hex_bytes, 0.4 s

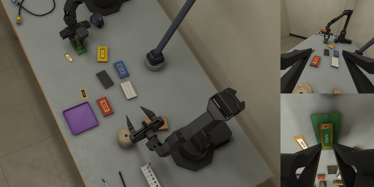R -133 1564 1080, 20 94 -28, 83 0 56, 23. L 132 1394 640, -51 16 84, 83 -17 54, 66. Camera 1603, 10 88 46, 99 -11 0

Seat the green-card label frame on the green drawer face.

80E80A8187ED80A80AACD800800800800800800000
